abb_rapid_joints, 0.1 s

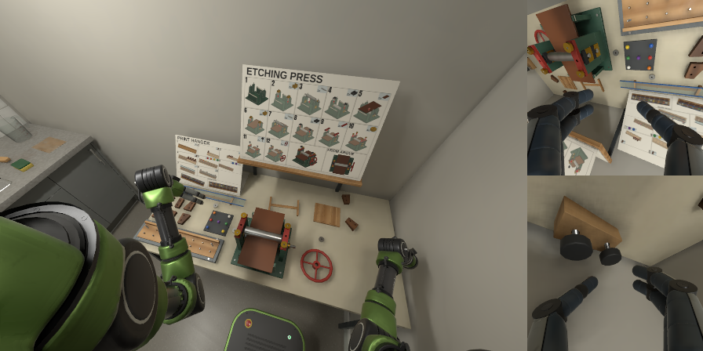R joints 21 6 77 -47 -65 -36, 565 -494 957, 64 -34 -69, 62 76 20, 48, tips 0 -33 145, 12 32 146, -12 32 147. L joints 35 4 126 0 -100 -128, 457 400 1174, 32 -40 -86, 24 91 -33, 60, tips 0 39 145, 12 -38 146, -12 -37 146. Torso joints 832. Base. Camera 108 20 1833, 62 17 -77, 26 -97 0
T_ROB_R: MoveAbsJ [20.6,5.8,77.3,-47.2,-65.1,-36.3], vmax, fine, tool0;
T_ROB_R: g_MoveTo 47.6;
T_ROB_R: Set_thumb [0.0,-32.7,145.3];
T_ROB_R: Set_index [11.5,31.9,146.4];
T_ROB_R: Set_middle [-11.5,32.1,146.7];
T_ROB_L: MoveAbsJ [35.4,3.9,125.6,0.2,-100.3,-127.8], vmax, fine, tool0;
T_ROB_L: g_MoveTo 59.6;
T_ROB_L: Set_thumb [0.0,39.1,145.1];
T_ROB_L: Set_index [11.5,-38.0,146.4];
T_ROB_L: Set_middle [-11.5,-37.3,146.3];
Set_torso [831.9];
Set_base [0.0,0.0,0.0];

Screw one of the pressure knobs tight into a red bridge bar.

T_ROB_R: MoveAbsJ [20.3,7.1,71.2,-49.1,-61.9,-32.0], vmax, fine, tool0;
T_ROB_R: g_MoveTo 47.5;
T_ROB_R: Set_thumb [0.0,-32.9,145.4];
T_ROB_R: Set_index [11.5,32.0,146.3];
T_ROB_R: Set_middle [-11.5,32.2,146.7];
T_ROB_L: g_MoveTo 59.8;
T_ROB_L: Set_thumb [0.0,39.3,145.1];
T_ROB_L: Set_index [11.5,-38.3,146.4];
T_ROB_L: Set_middle [-11.5,-37.0,146.0];
Set_base [0.0,0.1,0.0];
